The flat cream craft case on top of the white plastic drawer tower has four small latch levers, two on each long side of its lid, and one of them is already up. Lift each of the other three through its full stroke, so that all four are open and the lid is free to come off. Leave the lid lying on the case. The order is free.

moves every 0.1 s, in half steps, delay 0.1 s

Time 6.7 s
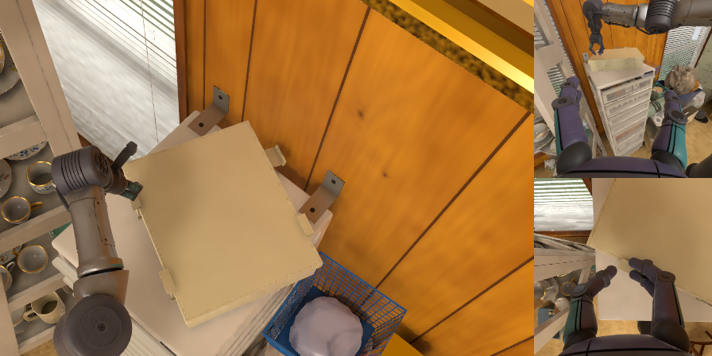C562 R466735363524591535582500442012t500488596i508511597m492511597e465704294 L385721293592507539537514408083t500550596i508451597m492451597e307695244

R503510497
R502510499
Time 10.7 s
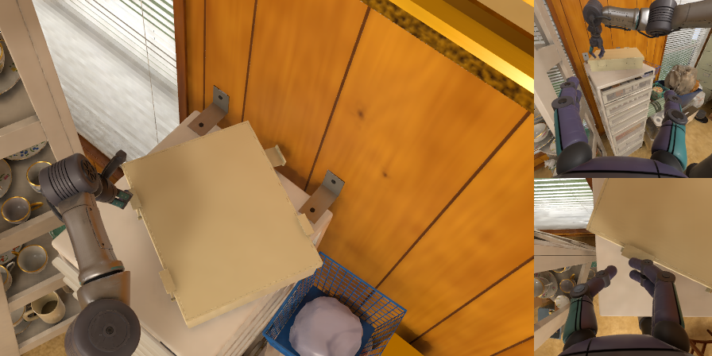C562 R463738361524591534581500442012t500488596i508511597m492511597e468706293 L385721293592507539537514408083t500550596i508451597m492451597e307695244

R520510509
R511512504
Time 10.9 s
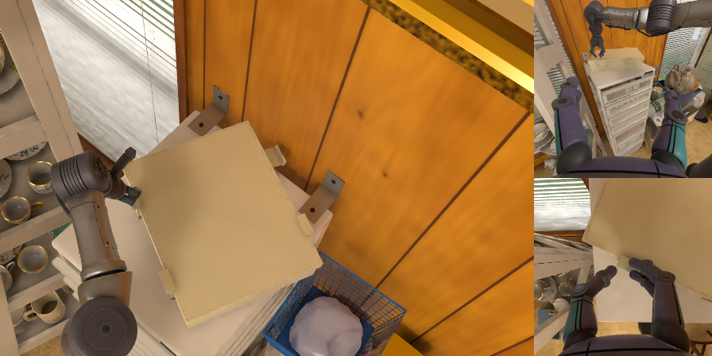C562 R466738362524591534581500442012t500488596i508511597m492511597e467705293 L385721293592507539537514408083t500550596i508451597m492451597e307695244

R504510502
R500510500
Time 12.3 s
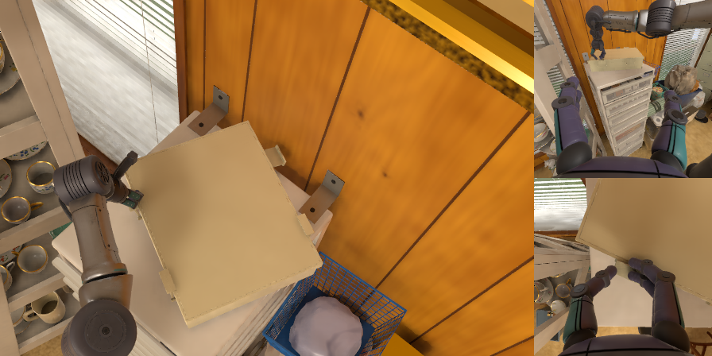C562 R466741362525591534581500442011t500488596i508511597m492510595e467707293 L385721293592507539537514408083t500550596i508451597m492451597e307695244

R490510498
R489508496m500507504
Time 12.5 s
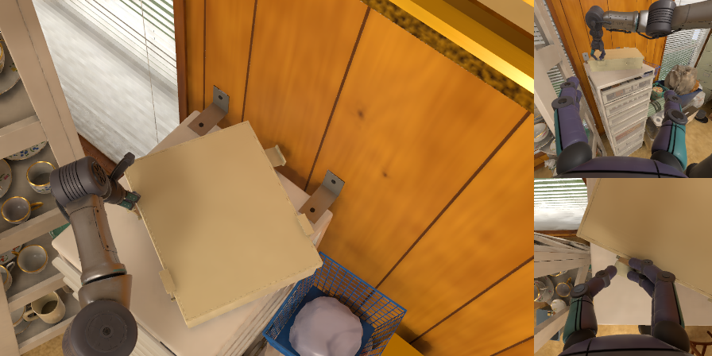C562 R465741361525591534581500442011t500488596i508511597m492509596e467707293 L385721293592507539537514408083t500550596i508451597m492451597e307695244

R489506496
R488508494m500507503
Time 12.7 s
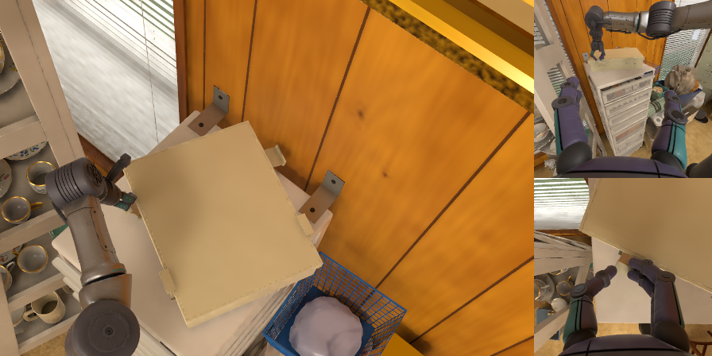C562 R463741361525591534581500442011t500488596i508511597m492509597e468708293 L385721293592507539537514408083t500550596i508451597m492451597e307695244

R487510493m500507502
R485516491m500507502
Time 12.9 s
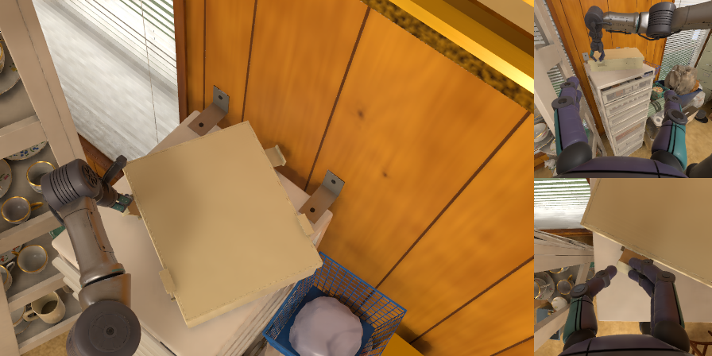C562 R461742360525591534581500442011t500488596i508511597m492510598e468708293 L385721293592507539537514408083t500550596i508451597m492451597e307695244

R482522491
R482526491m500507501
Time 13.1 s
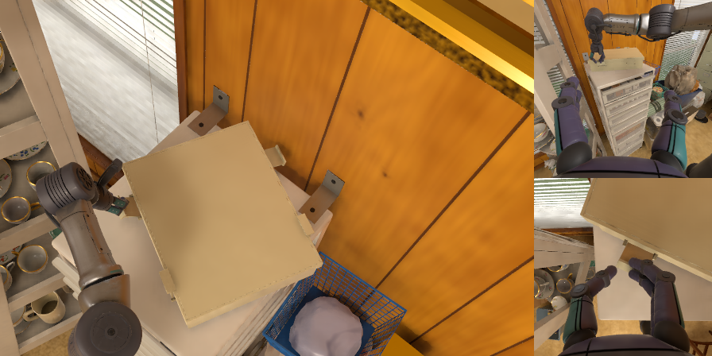C562 R460743360525591534581500442012t500488596i508511597m492511598e469709293 L385721293592507539537514408083t500550596i508451597m492451597e307695244

R482526491
R487522493
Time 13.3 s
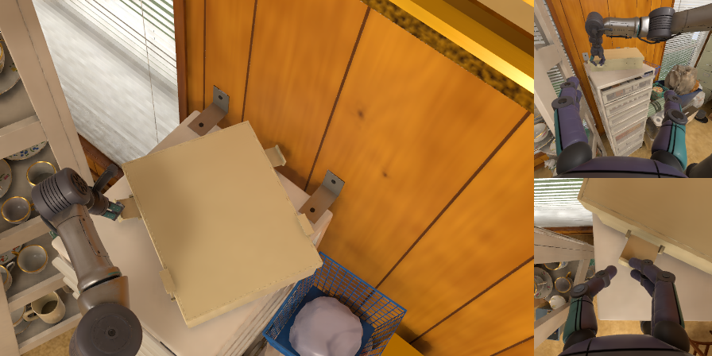C562 R458747358525591534581500442013t500488596i508511597m492514598e469711293 L385721293592507539537514408083t500550596i508451597m492451597e307695244

R491520495m500500499e497518497
R495516497m500496498
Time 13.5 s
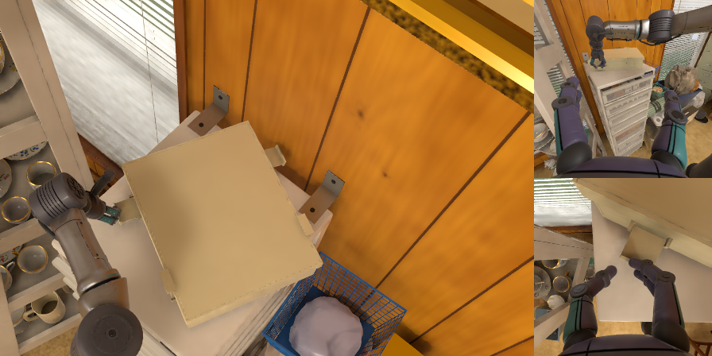C562 R456749358525591534581500442015t500488596i508511597m492517599e469712292 L385721293592507539537514408083t500550596i508451597m492451597e307695244

R499512498m500495498
R500506500
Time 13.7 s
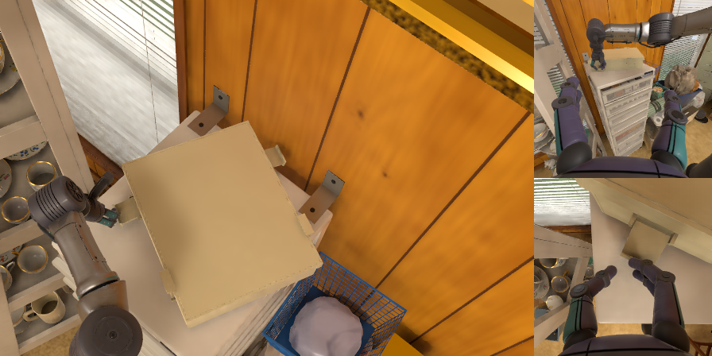C562 R456751358525591534581500442013t500488596i508511596m492514597e468714292 L385721293592507539537514408083t500550596i508451597m492451597e307695244

hold
hold
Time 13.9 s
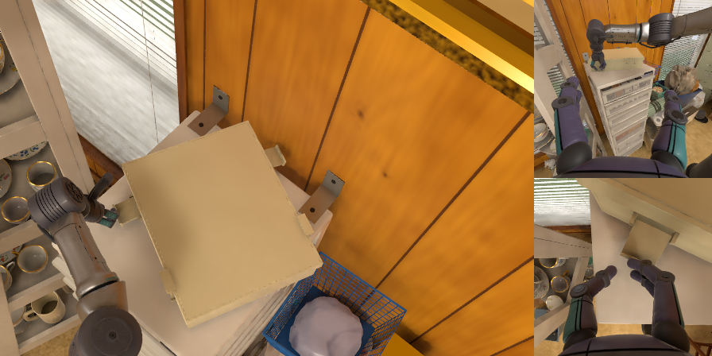C562 R456751357525591535581500442012t500488596i508510596m492512597e468714292 L385721293592507539537514408083t500550596i508451597m492451597e307695244

R505484496i500502501
R512462490i500503502
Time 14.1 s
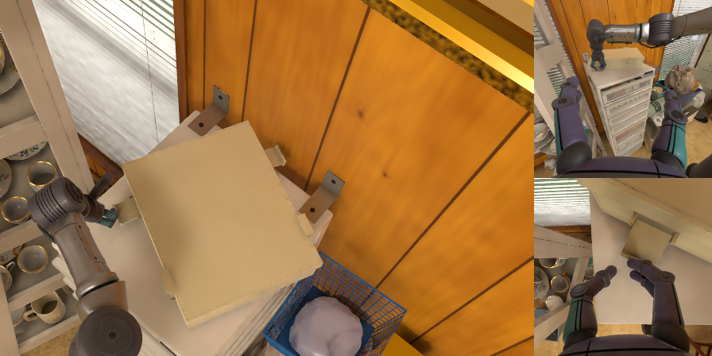C562 R456751357525591534581500442012t500488596i508510596m492512597e468715292 L385721293592507539537514408083t500550596i508451597m492451597e307695244

R531444472498502501500i500501501
R548438451497502503500
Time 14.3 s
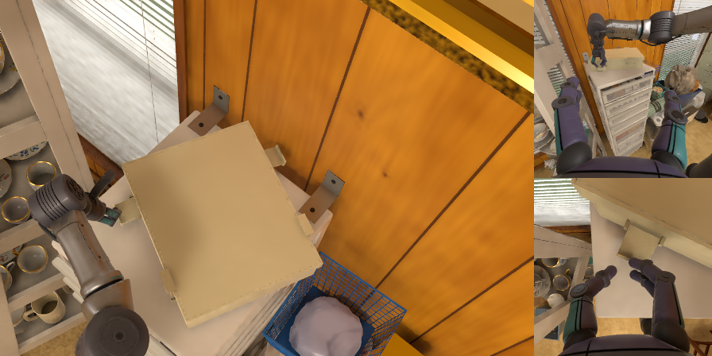C562 R458746356525591534581500442012t500488596i508512597m492512597e470713292 L385722294592507539537514408083t500550596i508451597m492451597e307695244

R559448436497502503500i500499499
R566462429497504503500
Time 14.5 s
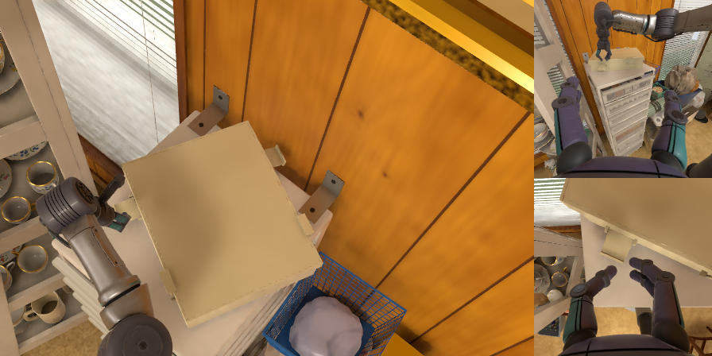C562 R463739350524591533581500441012t500488596i508512597m492512597e478711290 L385721293592507539537514408083t500550596i508451597m492451597e307695244

R569476423495504504500
R566488423494504502500
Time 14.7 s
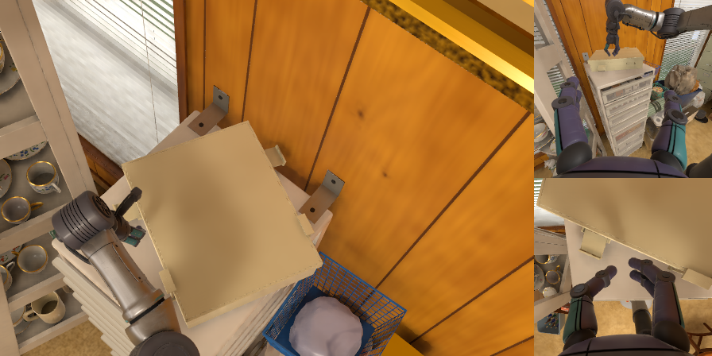C562 R471736342523592532580500440012t500488596i508511597m492512597e488710285 L385721293592507539537514408083t500550596i508451597m492451597e307695244

R558498432496502501500
R548508445497502503500
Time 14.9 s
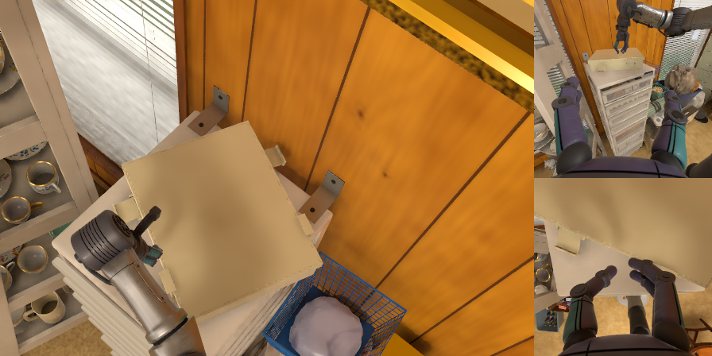C562 R478735333523593530579500439012t500488596i508511596m492512597e496710278 L385721293592507539537514408083t500550596i508451597m492451597e307695244

R531512465
R516514482
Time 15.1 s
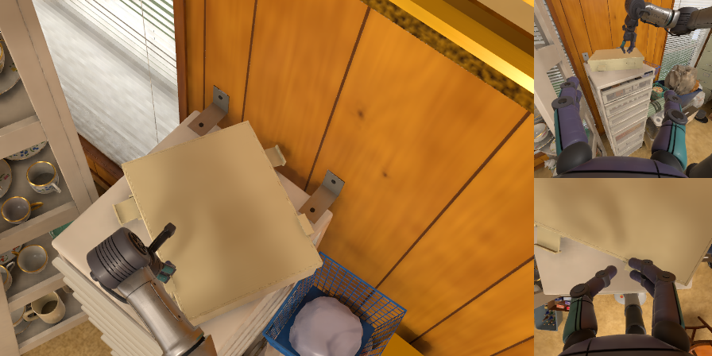C562 R483736328523593529579500438012t500488596i508511596m492512597e502709272 L385721293592507539537514408083t500550596i508451597m492451597e307695244

R505510493498500501500
hold
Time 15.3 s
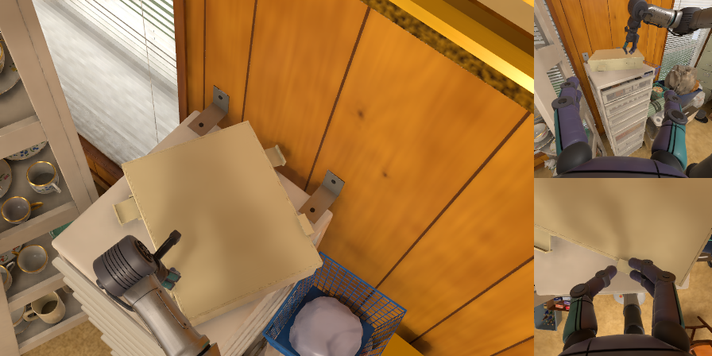C562 R484737327522593529579500438012t500488596i508511596m492512597e504709269 L385721293592507539537514408083t500550596i508451597m492451597e307695244

R500500500
hold
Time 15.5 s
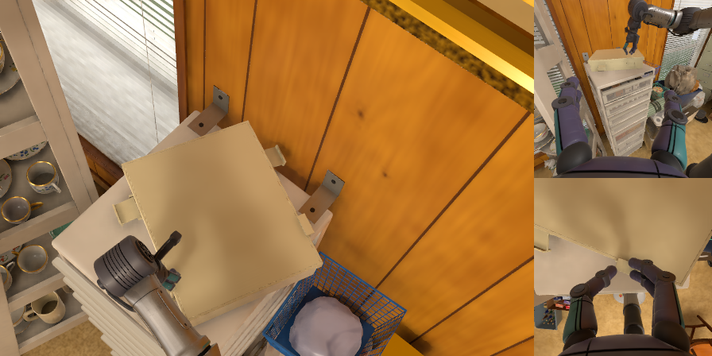C562 R484738327522593528579500438012t500488596i508511596m492512597e504710269 L385721293592507539537514408083t500550596i508451597m492451597e307695244

hold
R501506502
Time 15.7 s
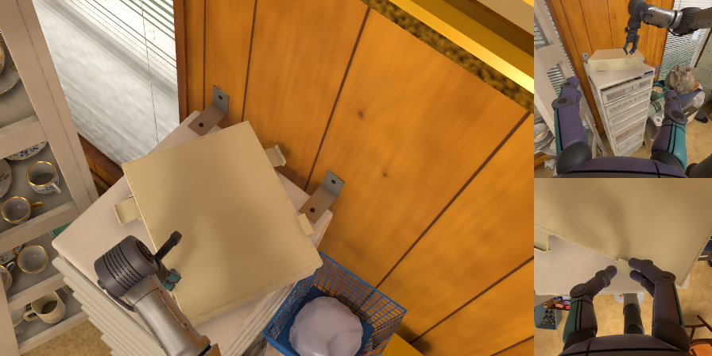C562 R484738327522593528579500438012t500488596i508511596m492512597e504710269 L385721293592507539537514408083t500550596i508451597m492451597e307695244

R503512503
R501514502
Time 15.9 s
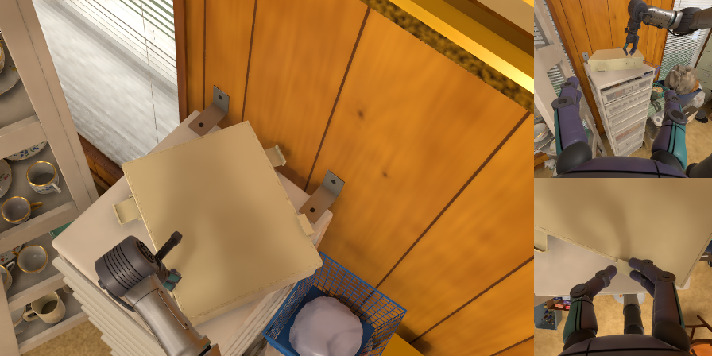C562 R484739327522593528579500438012t500488596i508511596m492512597e504710269 L385721293592507539537514408083t500550596i508451597m492451597e307695244

R500514500
R497514500
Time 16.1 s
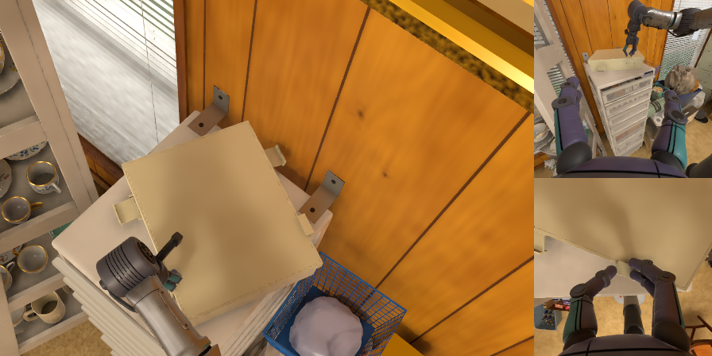C562 R484740327522593528579500438012t500488596i508511596m492512597e504710269 L385721293592507539537514408083t500550596i508451597m492451597e307695244

R496512498
R493512498500500500500
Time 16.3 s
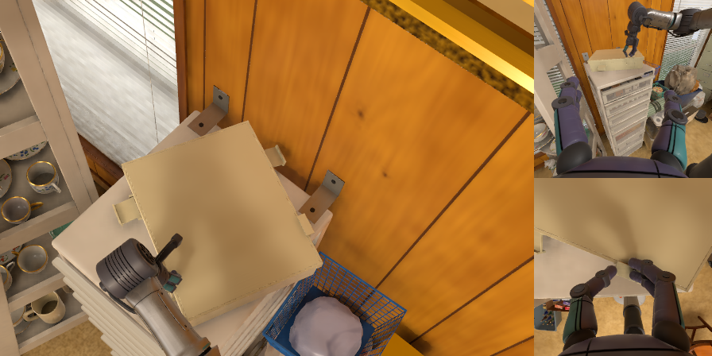C562 R484741327522593528579500438012t500488596i508511596m492511595e504710269 L385721293592507539537514408083t500550596i508451597m492451597e307695244

R490510498m500501502
R487510497m500501503
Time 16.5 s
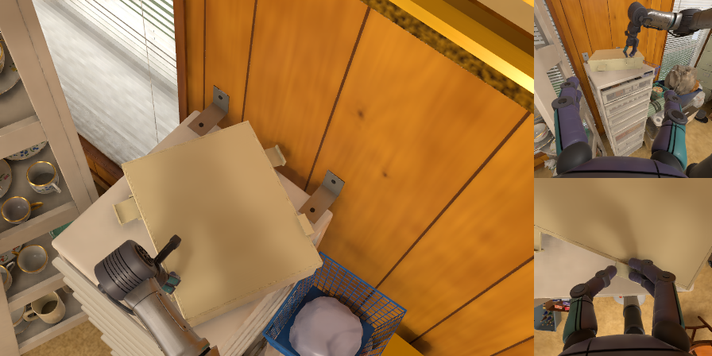C562 R483741326522593528579500438011t500488596i508511596m492510594e504710269 L385721293592507539537514408083t500550596i508451597m492451597e307695244

R487508497
R489506496m500503504
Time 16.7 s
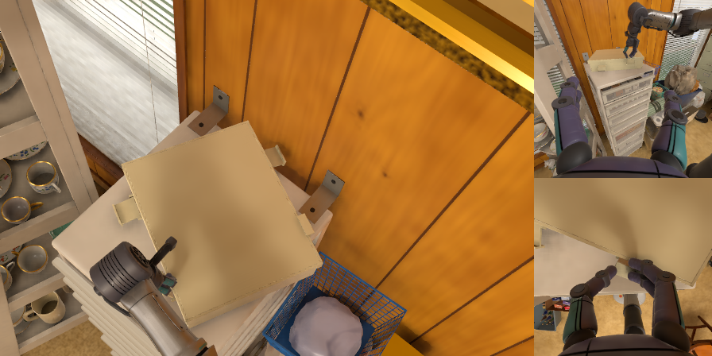C562 R482741326522593528579500438011t500488596i508511596m492509595e504711269 L385721293592507539537514408083t500550596i508451597m492451597e307695244

R489504496
R488504494m500505503
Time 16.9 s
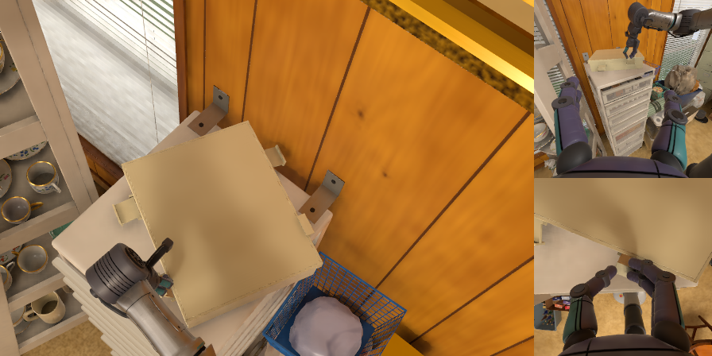C562 R481742325522593528579500438010t500488596i508511596m492508595e504711269 L385721293592507539537514408083t500550596i508451597m492451597e307695244

R485508494
R481516492m500506502
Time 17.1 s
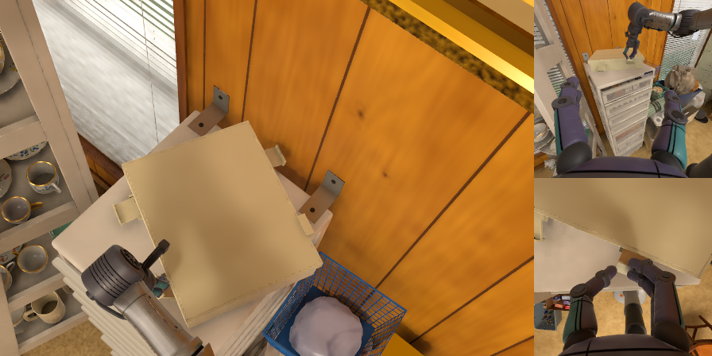C562 R480742325522593528579500438011t500488596i508511596m492509597e504711269 L385721293592507539537514408083t500550596i508451597m492451597e307695244

R478520489m500506502
R481522490
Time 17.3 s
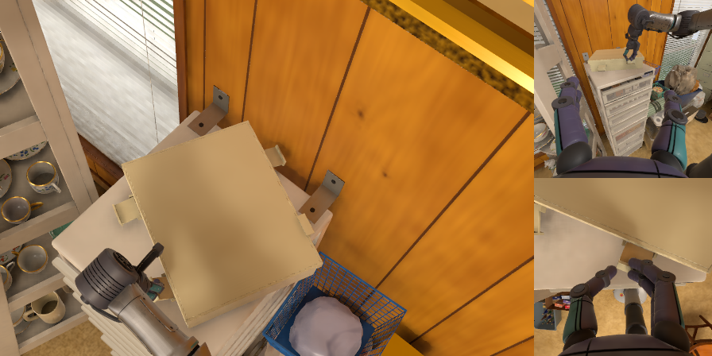C562 R477743324522593528579500438011t500488596i508511596m492509597e503712270 L385721293592507539537514408083t500550596i508451597m492451597e307695244

R482524491m500504501
R487524493
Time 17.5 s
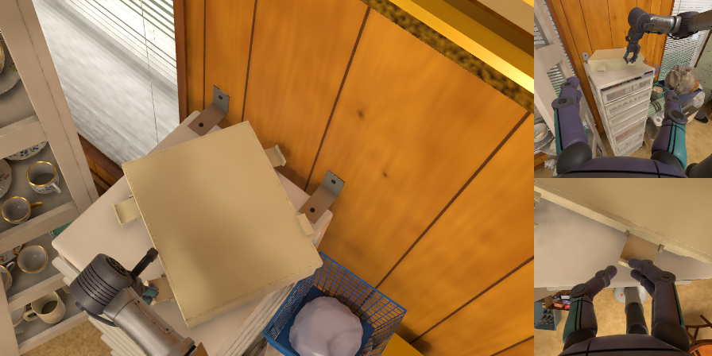C562 R475746323522593528579500438013t500488596i508511596m492513599e503712270 L385721293592507539537514408083t500550596i508451597m492451597e307695244

R491520495m500498499
R495516497m500497498
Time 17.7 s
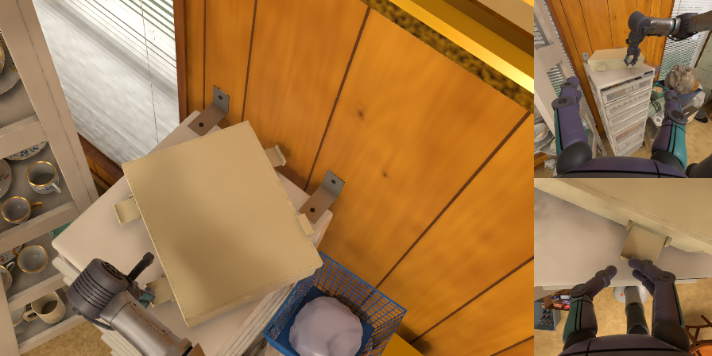C562 R473749322522593528579500438013t500488596i508511596m492515599e503713270 L385721293592507539537514408083t500550596i508451597m492451597e307695244

R497512500
hold
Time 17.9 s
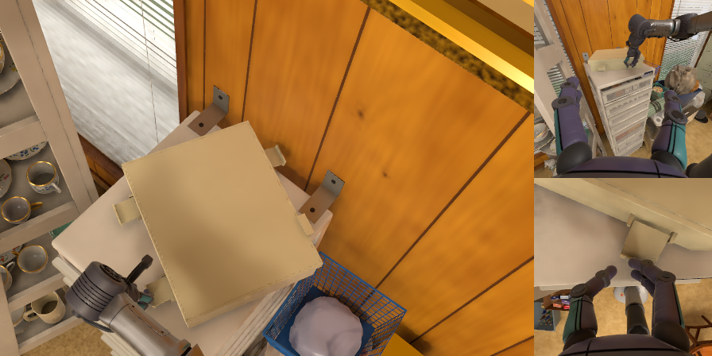C562 R473750322522593528579500438013t500488596i508511596m492513598e503714270 L385721293592507539537514408083t500550596i508451597m492451597e307695244

R500504500
Ri500502502
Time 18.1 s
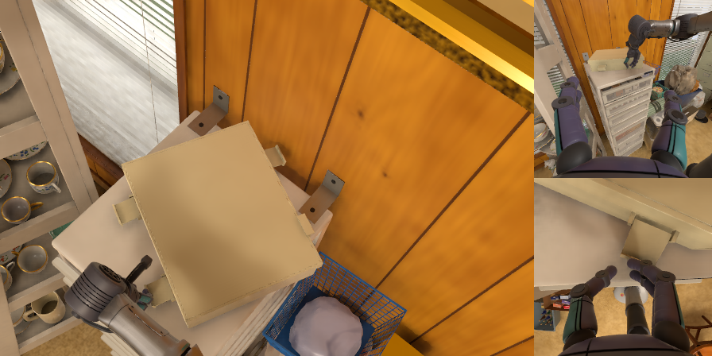C562 R473751322522593528579500438011t500488596i508510595m492512597e502714270 L385721293592507539537514408083t500550596i508451597m492451597e307695244

Ri500503502
R501498502
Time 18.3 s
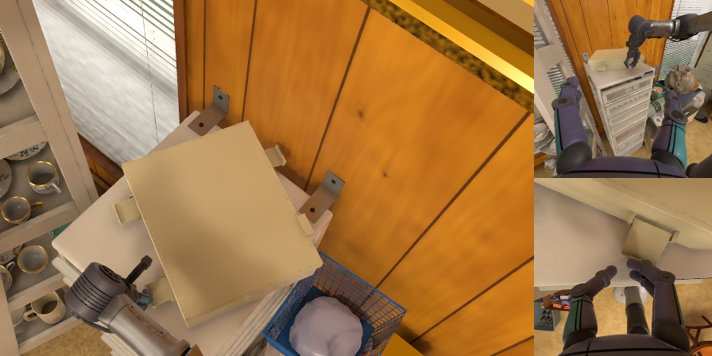C562 R473751322522593528579500438011t500488596i508509595m492512597e502714270 L385721293592507539537514408083t500550596i508451597m492451597e307695244

R504484502
R511466504502500499500i500504502
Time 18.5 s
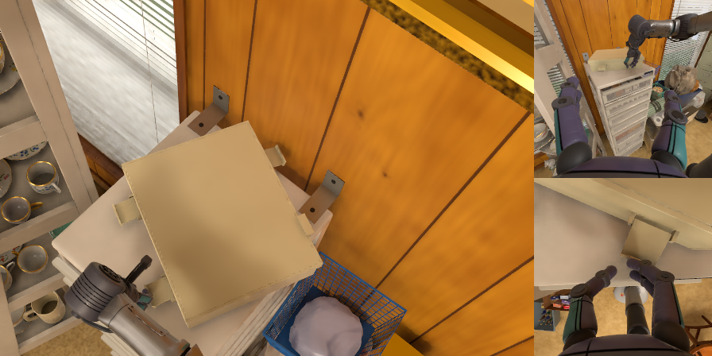C562 R473751322522593528579500438011t500488596i508509596m492512597e502714270 L385721293592507539537514408083t500550596i508451597m492451597e307695244

R530446509505502496500i500501500
R554436515506502495500
